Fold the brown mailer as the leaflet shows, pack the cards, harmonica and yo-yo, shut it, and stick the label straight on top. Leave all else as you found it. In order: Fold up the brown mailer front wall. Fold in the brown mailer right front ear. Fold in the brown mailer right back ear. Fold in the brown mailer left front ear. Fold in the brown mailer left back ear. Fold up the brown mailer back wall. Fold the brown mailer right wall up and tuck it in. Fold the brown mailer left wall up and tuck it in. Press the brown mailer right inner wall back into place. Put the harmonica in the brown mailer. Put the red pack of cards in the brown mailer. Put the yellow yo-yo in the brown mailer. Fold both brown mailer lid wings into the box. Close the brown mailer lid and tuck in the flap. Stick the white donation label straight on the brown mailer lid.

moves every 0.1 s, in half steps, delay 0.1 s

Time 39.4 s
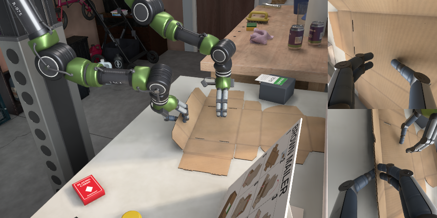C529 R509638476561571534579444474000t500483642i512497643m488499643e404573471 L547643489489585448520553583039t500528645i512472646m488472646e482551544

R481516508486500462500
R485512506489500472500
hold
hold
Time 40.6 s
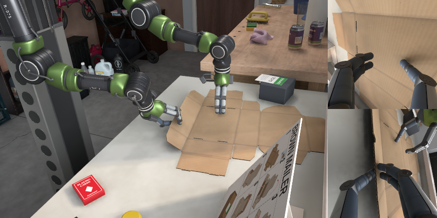C529 R503640477576559528565427478000t500483643i512497644m488499644e389576474 L545639490488585449519553583064t500553647i512472646m488472646e477556546

R445500496500504500500 L455496470500504500500t500483500
R448500496500506500500 L455500470t500478499
R450500497 L457500470t500481499
R448500498500504500500 L456500472498502499500t500489499
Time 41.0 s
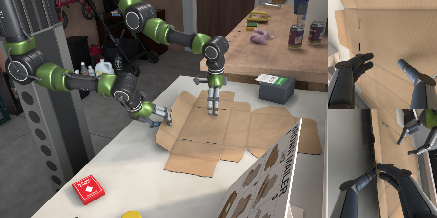C529 R494640476577559526564427476000t500483643i512497644m488499644e380576476 L538638485487585449520553583051t500541646i512472646m488472646e472559546

R447502497499504502500 L456500472
R447500497500504500500 L456500472500502500500
R447500497500504500500 L456500472500502500500t500499500
R447500497502504501500 L457500470
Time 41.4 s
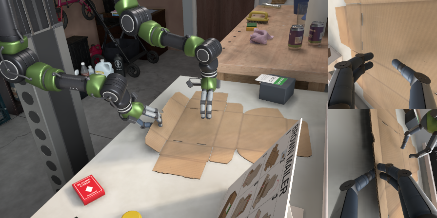C529 R485640475577559524563427475000t500483643i512496644m488499644e372575478 L531638480487585449521553582041t500530645i512472646m488472646e468561545

R448500498502504501500 L459500471500502500500
R463500499500504500500 L469500479
R477500500 L480500490
hold
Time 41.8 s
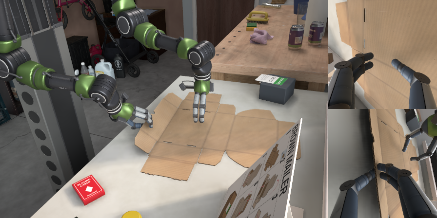C529 R477640475578559523563427473000t500483643i512496644m488499645e364573481 L524638474487585449522552582040t500529645i512472646m488472646e464562544

R497500500
hold
Rm500481489
Rt500513495i500492496m500488494 L499502504500498500500
Rt500502499i500498499m500498499 L499508514500492500500
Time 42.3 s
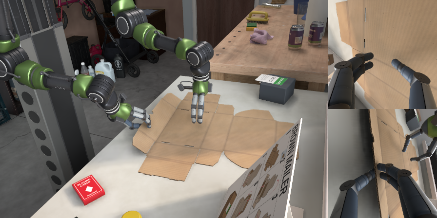C529 R476640475578558523563427473000t500483644i512496644m488499645e363573481 L523639474486585449522553582040t500529645i512472646m488472646e464562544

Rt500499500i500501500m500501500 L497518520500488500500
Rt500498500i500503500m500503500 L497524518
R500500503499498502500t500498500i500504500m500504500 L497526510
R504498505496490505500t500494500i500510501m500510500 L499530504
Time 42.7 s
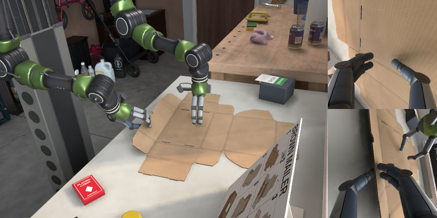C529 R476640475578559523563427473003t500480644i512499644m488501645e363573481 L523642477489585449518553583040t500529645i512472646m488472646e463564546

R506494509492484507500t500484501i500525502m500524501 L499528502
R507494510491480508500i500526502m500523501
R510492513488476506500t500492501i500520502m500517502 L497518498497500500500t500506502
R513484512480474500500t500500501 Lt500509503
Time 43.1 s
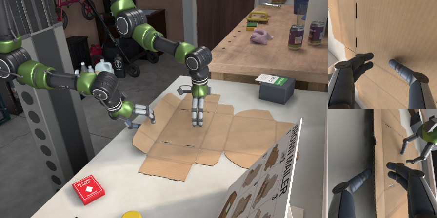C529 R477639477573562527567428482038t500466645i512521646m488522646e366574480 L523644478490585449518552584033t500522643i512472646m488472646e464563545

R515478514473472492500t500504501m500504501 Lt500510503
R516472515468470489500t500505500m500502500 Lt500512504
R519468515467470487500i500501500 Lt500514504
R526464512468472486500 Lt500515504
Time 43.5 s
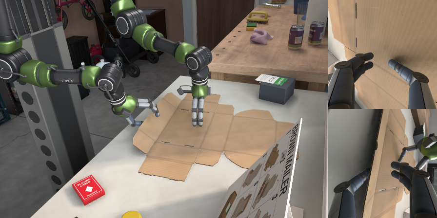C529 R480635479571564529565425508041t500469646i512527647m488528647e368574478 L523644478490585449518552583033t500522643i512472646m488472646e464563545

R534464508473476489500t500503500 Lt500516504
R545464504483486492500 Lt500517505
R554468498 Lt500518505
R562478492498498499500t500504499 Lt500519504
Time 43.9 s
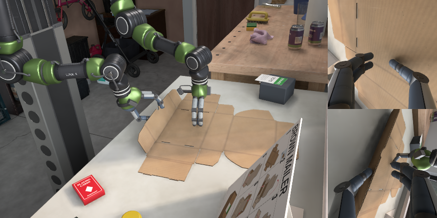C529 R486629480571564529560423524043t500468646i512528647m488528647e372575476 L523644477490585449518552583035t500524644i512472646m488472646e464563545

R565488487t500505499 Lt500520504
R568500484t500506499 Lt500520504
R566512482t500507499 Lt500521504
R562524482 Lt500522503
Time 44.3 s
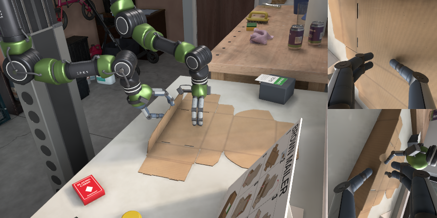C529 R496628478571564529560424525041t500470646i512528647m488528647e382576475 L523643477490585449518552583036t500525645i512472646m488472646e464563545

R552532482 Lt500522503
R542534481 Lt500523503
R533536483 Lt500524503
R529536479
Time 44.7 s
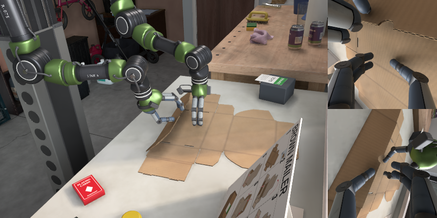C529 R502633476570565529560424525034t500477644i512528647m488528647e389576474 L523643477490585449518552583037t500526645i512472646m488472646e464563545

R530534477t500497501 Lt500525502
Rt500493503 Lt500524502
Rt500489504
Rt500484506
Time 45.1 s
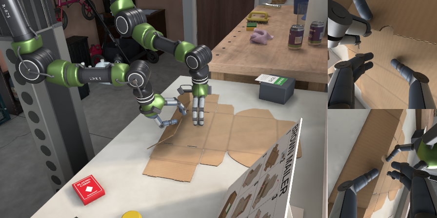C529 R503636474570565529560424524027t500483641i512528647m488528647e391575474 L524643476491585448519553583039t500528646i512472646m488472646e464563545

Rt500481506 Lt500524501
Rt500479507
Rt500477506 Lt500525501
R517516491t500475506
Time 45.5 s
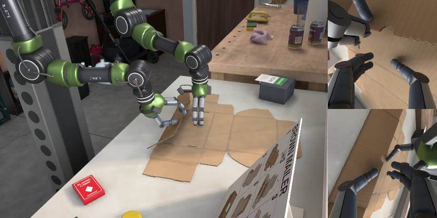C529 R504635474570565529560424525029t500482642i512528647m488528647e391575474 L524643476491585448519553583039t500528646i512472646m488472646e464563545

R515518486t500473506
R513520482t500471506
R513520480t500469505 Lt500525501
R511522476t500468505
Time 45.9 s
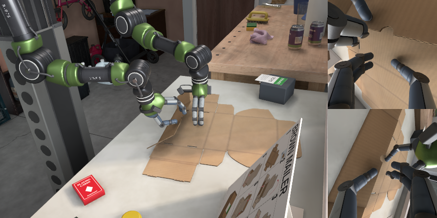C529 R504634474570564530560424524031t500480643i512528647m488528647e391575474 L524643476491584447519554582039t500528646i512472646m488472646e464563545

R509522472t500467504
R509524469t500466504
R507524470t500465503
R507524470t500464503 Lt500526500
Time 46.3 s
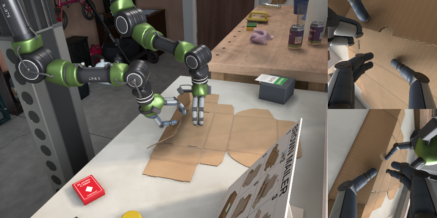C529 R503634472571564530559423524032t500479644i512528647m488528647e391576474 L524643476491584447519554582039t500528646i512472646m488472646e464563545

R507524470t500463502
R507526470t500462502
R506526472t500461502 Lt500526501
R505528471t500461501
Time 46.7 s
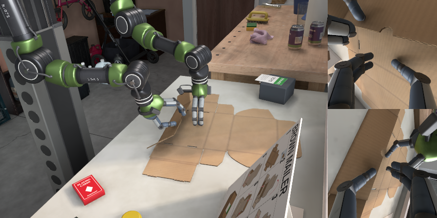C529 R503634470571564530559423524033t500477644i512528647m488528647e391576474 L524643476491584447519554582040t500529645i512472646m488472646e464563545

R505528471
R505528471
R505528471
R505528471
